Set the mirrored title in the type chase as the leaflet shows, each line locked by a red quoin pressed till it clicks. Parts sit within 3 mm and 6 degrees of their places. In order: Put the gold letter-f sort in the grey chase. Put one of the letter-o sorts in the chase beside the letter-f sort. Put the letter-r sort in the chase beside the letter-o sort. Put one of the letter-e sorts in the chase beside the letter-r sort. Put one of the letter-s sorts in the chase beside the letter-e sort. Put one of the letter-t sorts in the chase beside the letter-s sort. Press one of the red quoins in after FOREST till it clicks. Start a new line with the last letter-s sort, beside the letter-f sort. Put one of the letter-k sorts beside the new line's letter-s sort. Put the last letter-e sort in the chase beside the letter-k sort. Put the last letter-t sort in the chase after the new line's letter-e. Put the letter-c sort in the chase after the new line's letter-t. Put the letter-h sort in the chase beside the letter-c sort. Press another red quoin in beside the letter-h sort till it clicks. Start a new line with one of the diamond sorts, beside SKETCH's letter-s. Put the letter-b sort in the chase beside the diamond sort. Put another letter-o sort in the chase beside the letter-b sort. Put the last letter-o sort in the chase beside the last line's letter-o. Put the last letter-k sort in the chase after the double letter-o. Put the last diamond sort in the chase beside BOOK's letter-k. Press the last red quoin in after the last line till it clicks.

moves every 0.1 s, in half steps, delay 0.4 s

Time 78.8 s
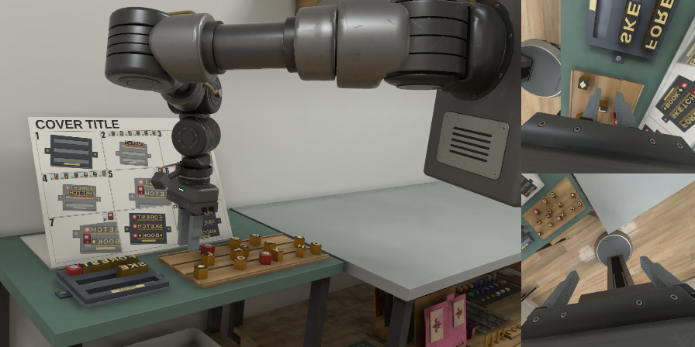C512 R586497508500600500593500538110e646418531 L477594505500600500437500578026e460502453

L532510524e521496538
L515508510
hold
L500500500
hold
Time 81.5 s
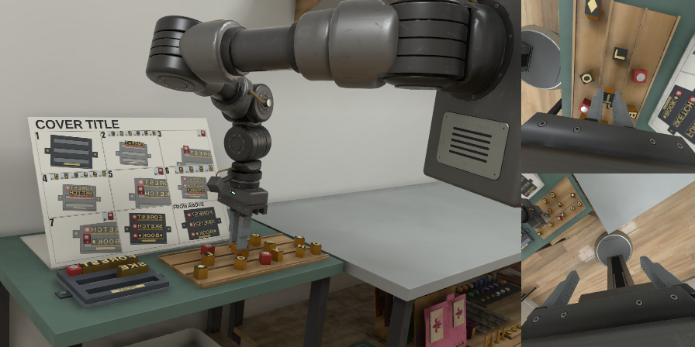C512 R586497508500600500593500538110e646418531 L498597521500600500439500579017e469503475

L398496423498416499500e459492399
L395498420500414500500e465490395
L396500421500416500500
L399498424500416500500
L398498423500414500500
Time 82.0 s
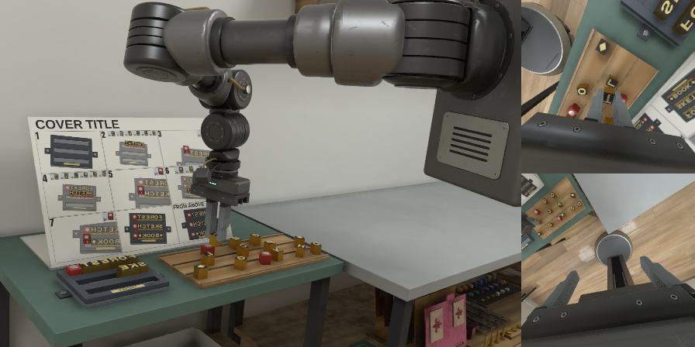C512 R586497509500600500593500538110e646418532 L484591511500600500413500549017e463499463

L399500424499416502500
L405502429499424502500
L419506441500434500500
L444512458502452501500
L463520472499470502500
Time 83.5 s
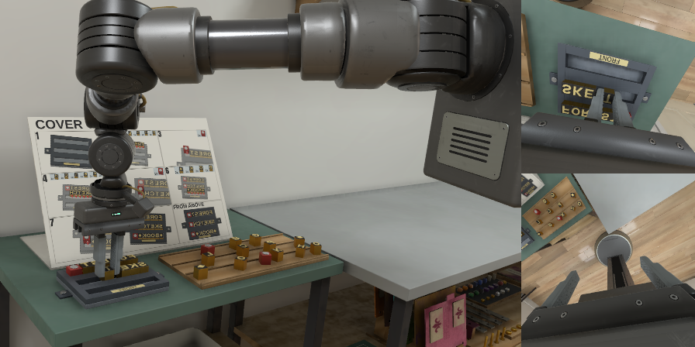C512 R586497508500600500593500538110e646418531 L443601479500600500423500436017e456502428

L500500500500500500506
hold
hold
L502490501e500488497
L500472500
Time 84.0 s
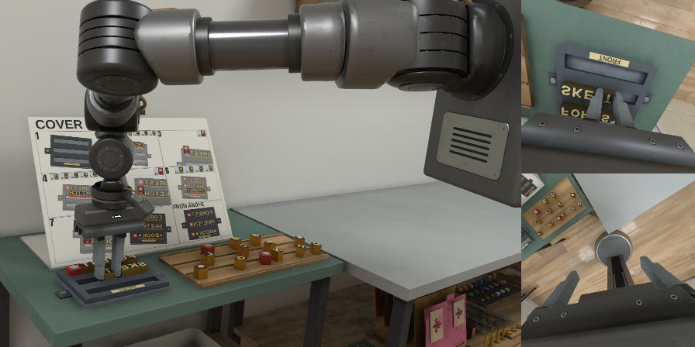C512 R586497508500600500593500538110e646418531 L443602479500600500423500436020e456502429

L506460505500506500506
L520466514500514500500
L542476535500532500500
L568486556500552500500
L586492572500568500500
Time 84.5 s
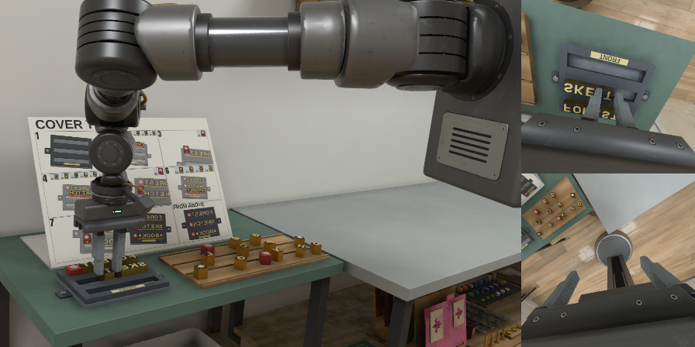C512 R586497508500600500593500538110e646418531 L443598480500600500423500436023e456500428

L594498575498572499500
L592500577500572500500e512502583
L591500575500572500500e516500587
L592498574500574500500e521498590
L592498574498572499500e527502593
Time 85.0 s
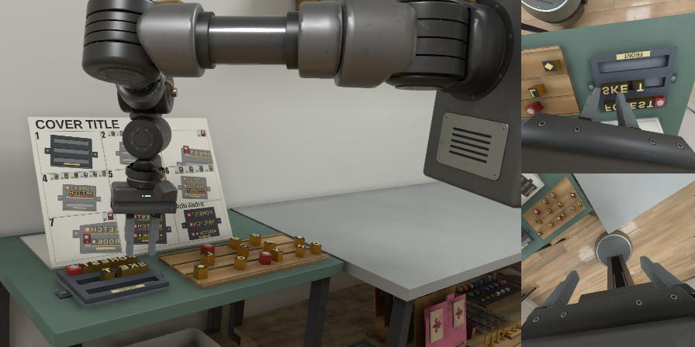C512 R586497508500600500593500538110e646418531 L457594491499600500404500471029e456499435

L594500575500572500500e533504595
L591500575501572498500e537500590
L586500572501568498500
L578500565500562500500
L561508548500548500500
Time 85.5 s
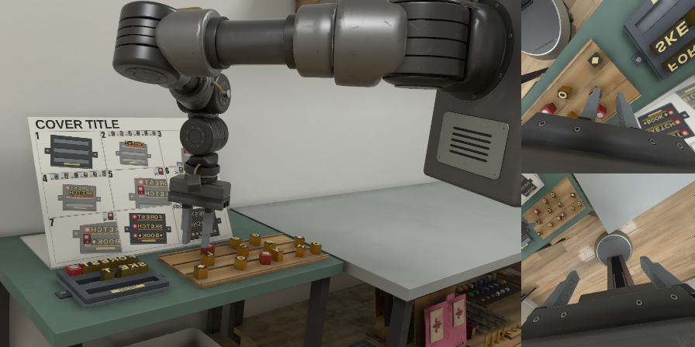C512 R586497508500600500593500538110e646418532 L480594510500600500406500533029e461500457

L541512532500532500500
L523512516500518500500
hold
hold
hold
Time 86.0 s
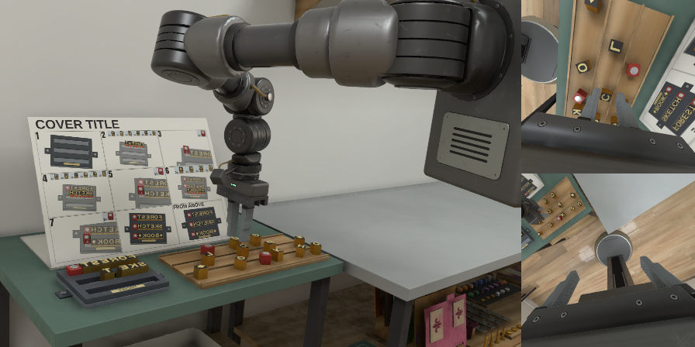C512 R586497508500600500593500538110e646418531 L499595526500600500435500576029e471500478

hold
L500514500
L500530500
L500532500
L500522500500500500471
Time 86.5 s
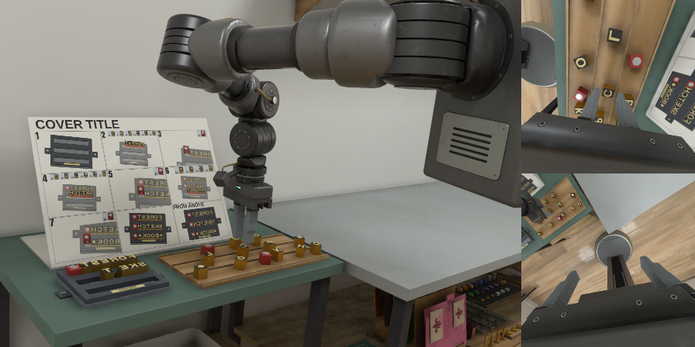C512 R586497508500600500593500538110e646418531 L501596528500600500439500579029e473501481

L500510500
hold
hold
L500500500
L500488500
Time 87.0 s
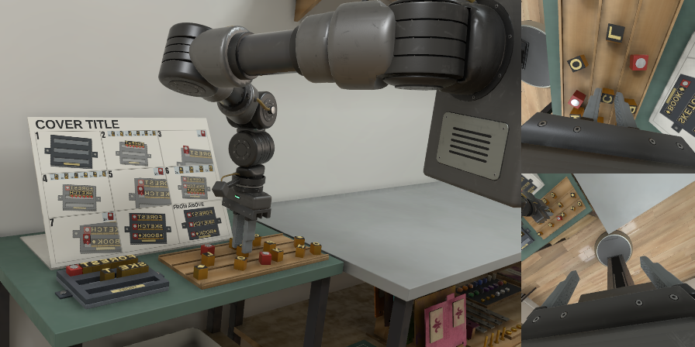C512 R586497508500600500593500538110e646418531 L500601528500600500439500579025e474505481

L500476500
L500462500
L498458496
L487462487
L471472476e479474472
L440484453500498500500e464476444
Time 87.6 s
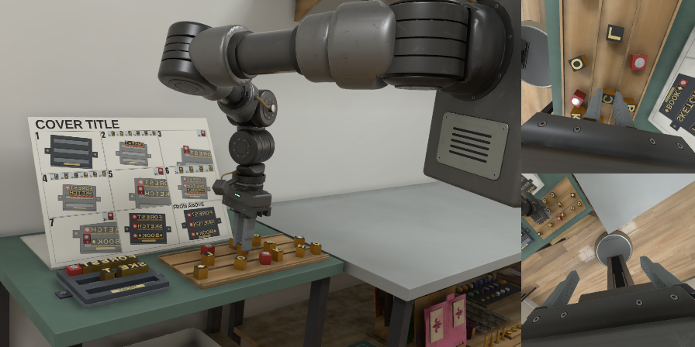C512 R586497508500600500593500538110e646418531 L500599528500600500439500579020e473504481

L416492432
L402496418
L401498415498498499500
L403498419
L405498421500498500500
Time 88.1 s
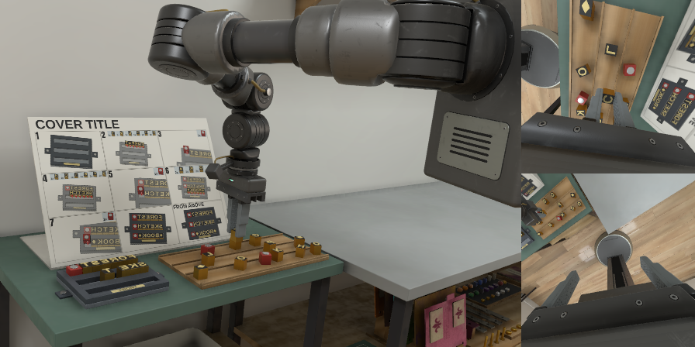C512 R586497509500600500593500538110e646418531 L495592523499600500439500579020e469498475

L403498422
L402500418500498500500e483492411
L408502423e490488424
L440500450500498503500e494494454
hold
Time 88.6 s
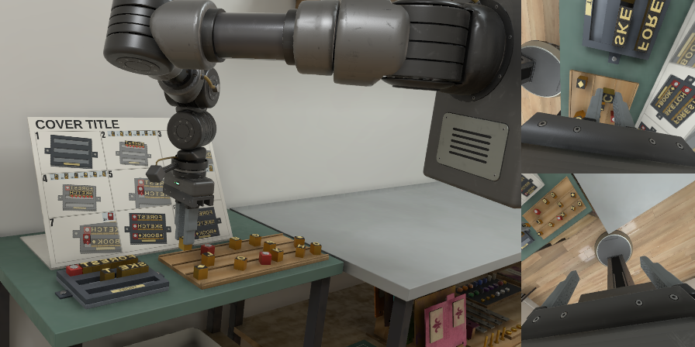C512 R586497508500600500593500538110e646418531 L470591503501600500438500578014e458496449

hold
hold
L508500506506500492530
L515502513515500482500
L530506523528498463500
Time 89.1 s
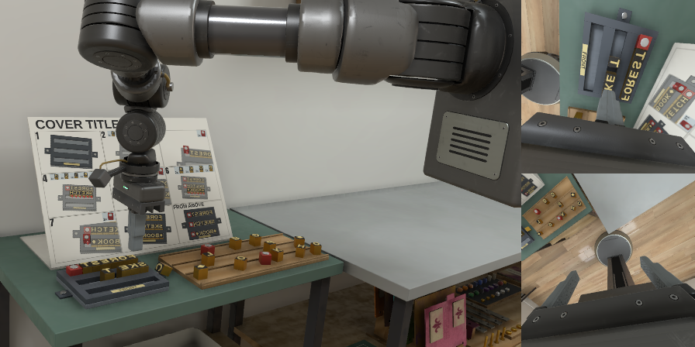C512 R585497508500600500593500538110e646418532 L453591488500600500437500577000e456495434

L543504533538498451500
L545502537542498449500
L539498535539498457500
L528498526530498467500
L518498515518500478500
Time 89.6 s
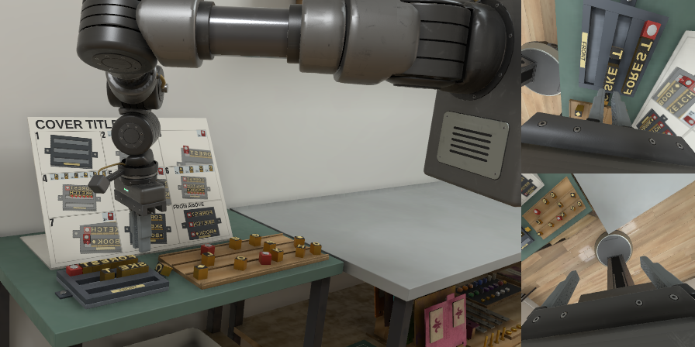C512 R586497508500600500593500538110e646418532 L455591490508599507437500577013e456496430

L511498509509500489500
hold
hold
hold
L500526497
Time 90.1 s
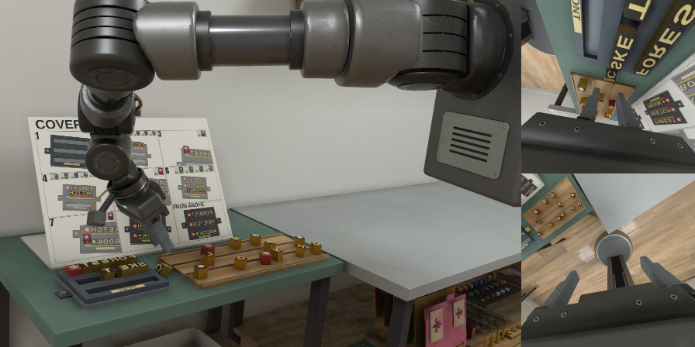C512 R586497508500600500593500538110e646418532 L464592498542583536435500576030e456500423

L498550496
L498558496
L498544499
L500530500
L502518501500500500470
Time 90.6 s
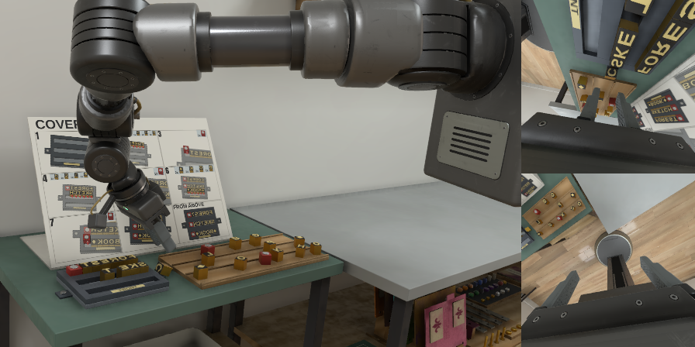C512 R586497508500600500593500538110e646418532 L465593498543582537435500576030e456501423

L500508500
hold
hold
hold
hold
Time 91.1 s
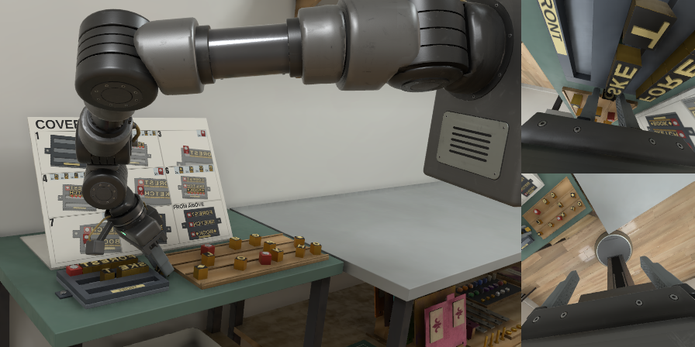C512 R586497508500600500593500538110e646418532 L464604498544582537435500576030e457506427

L500496500
L500476500
L500454500
L500440500
L503442500e498470480
L504462498494500508500e497472495
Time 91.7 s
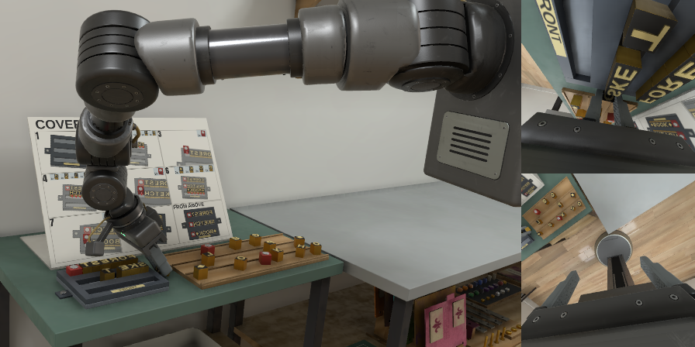C512 R586497508500600500593500538110e646418532 L464604498544582537435500576020e457506427

L507488495486500517500
L513506490472500531500
L517510486460500545500
L518504484454502555500
L518500481451502558500
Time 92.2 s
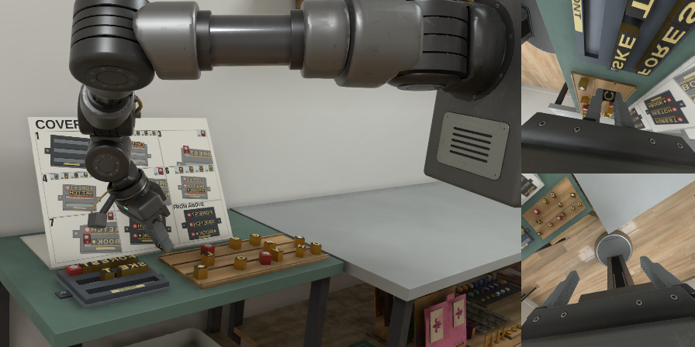C512 R586497508500600500593500538110e646418531 L465592497541585535435500576020e456500422

L518498481451502558500e517486636
L517498483453500557500e532480659
L516496484456500552500e550476672
L514494486462500546500e562478661
L510494491472500534500e557484623
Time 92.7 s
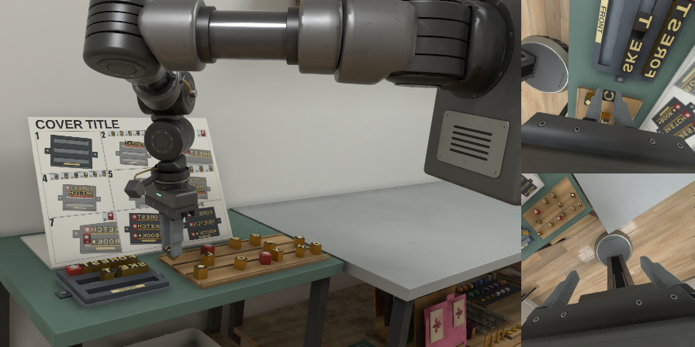C512 R586497508500600500593500538110e645418532 L469593493502600502435500576020e456497436

L506500492482500522500e543492580
L502524494e530504551
L500550497497500503500e523522535
L500556500e515530520
L502546501500500500500e511528515
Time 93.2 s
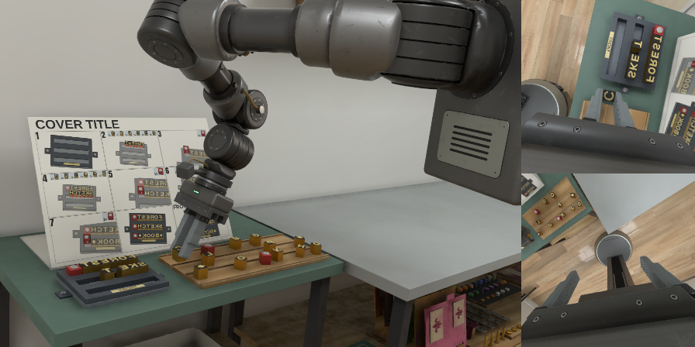C512 R586497509500600500593500538110e645418532 L472593490467590473435500576020e467492473

L500528500e506518508
L500514500500500500510e502510501
L501504498500500500509
hold
hold
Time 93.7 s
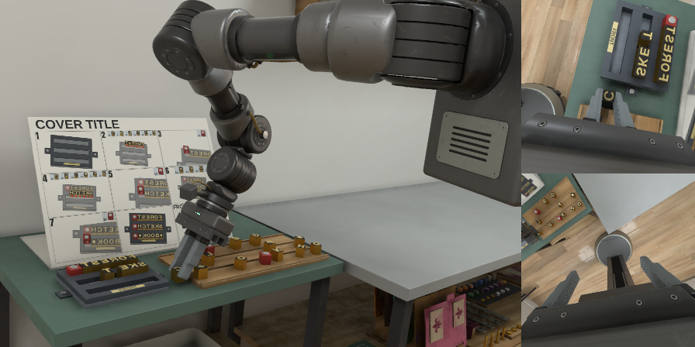C512 R586497508500600500593500538110e646418532 L472603490463588469435500576020e473497481

L502496501
L503478503
L505458504
L505442504
L506442502501500498500
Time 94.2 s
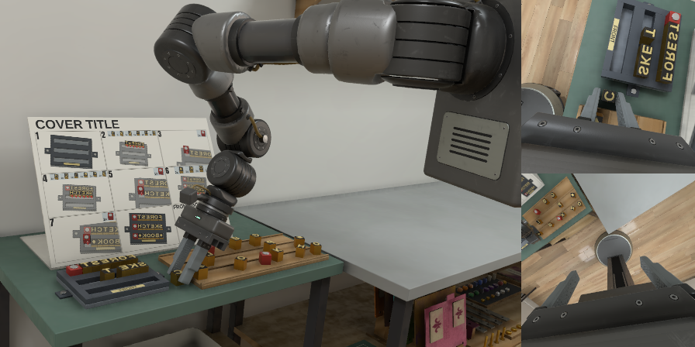C512 R586497508500600500593500538110e646418532 L472604490463588469435500576029e473498481

L503462503505500494500
L499490502512500486500
L497510497523500472500
L495514496532500462500
L495514493535500458500e441514352
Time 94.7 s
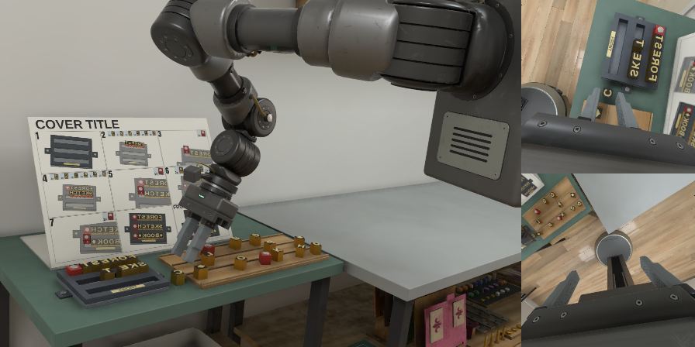C512 R586497508500600500593500538110e646418532 L473593490464588470435500576029e471491480

L497510495531500463500e457520368
L500508497523500472500
L500502503514500483500
L500500503508500491500
hold
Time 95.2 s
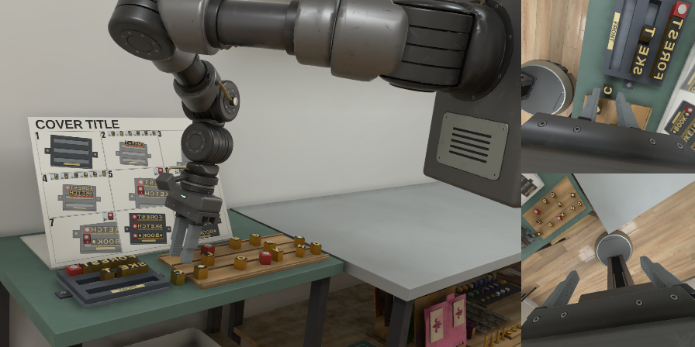C512 R586497508500600500593500538110e646418532 L473595490489599490435500576029e460490456

hold
hold
hold
L498524499
L497546497
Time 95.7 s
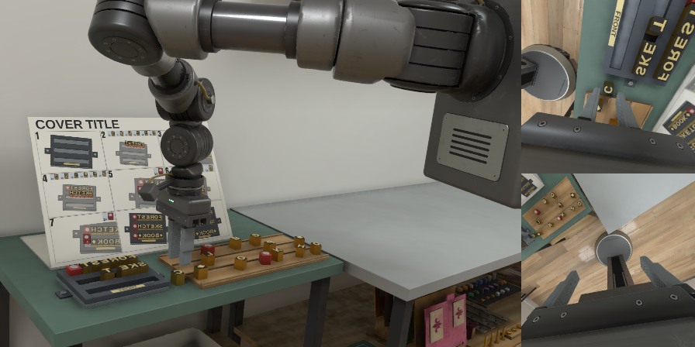C512 R586497509500600500593500538110e646418531 L472596490500600500435500576029e457492442

L497546497e502532501
L498526499e501524498
L498510499e501516498
Le500504497
hold
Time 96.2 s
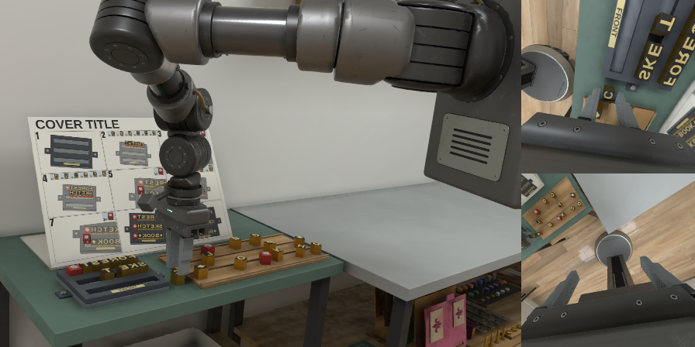C512 R586497508500600500593500538110e646418531 L472602489500600499435501576029e457494443

L502500501500500500471
hold
L500500500
hold
L500496500
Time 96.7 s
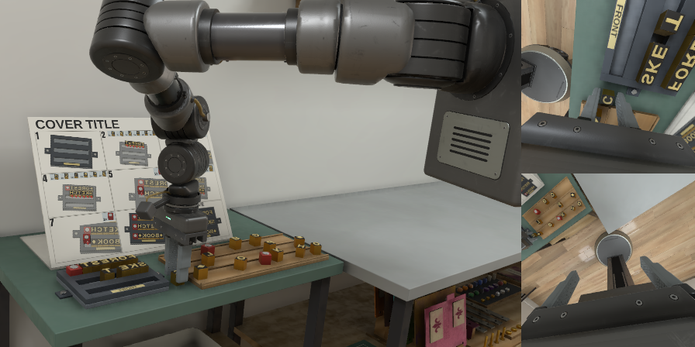C512 R586497508500600500593500538110e646418532 L472604489500600500435500576029e457498443

L501484498
L500468500
L500454500
L500448500
L488456495
L469470487
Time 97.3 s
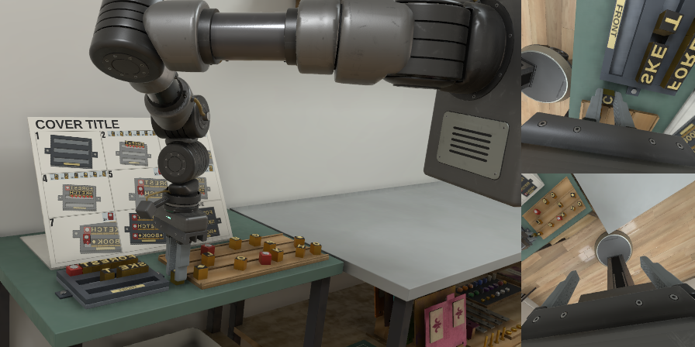C512 R586497508500600500593500538110e646418532 L472603489500600500435500576020e457497442

L440484476
L416490467
L403496461
L401498459e498494462
L410502464500500503500e500494474
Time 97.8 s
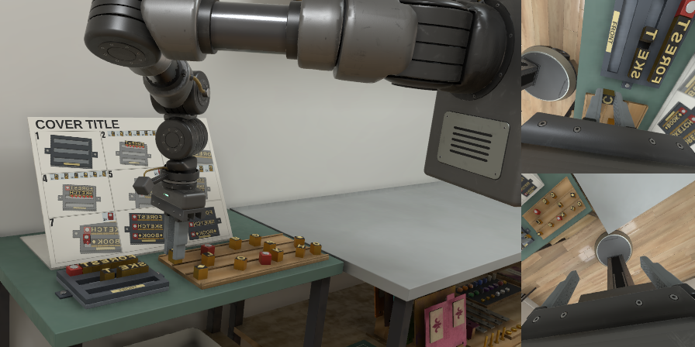C512 R586497508500600500593500538110e646418532 L469592488500600500435500576020e456493438

L423504470
L445512478
L466520485
L484522494
L494518498
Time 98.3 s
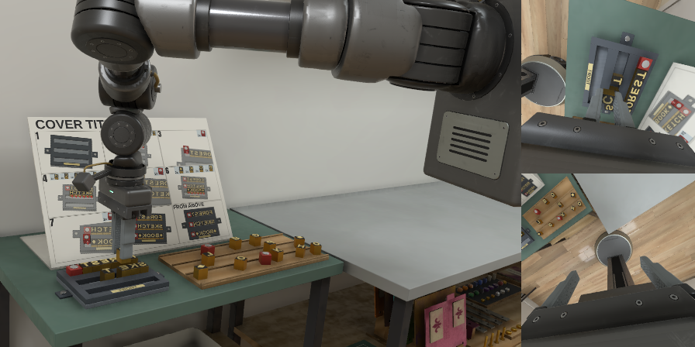C512 R586497508500600500593500538110e646418532 L446591479501600500435500576020e456492427

L500510500
hold
hold
hold
L500504500
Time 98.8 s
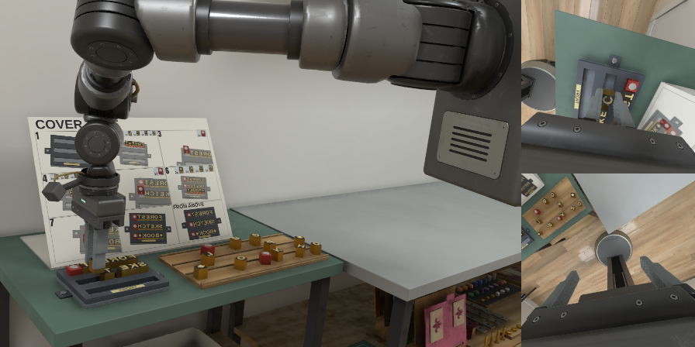C512 R586497508500600500593500538110e646418532 L438596476500600500435500576020e456493427

L502512501
L502518501
L503520503
L511516509
L518510515
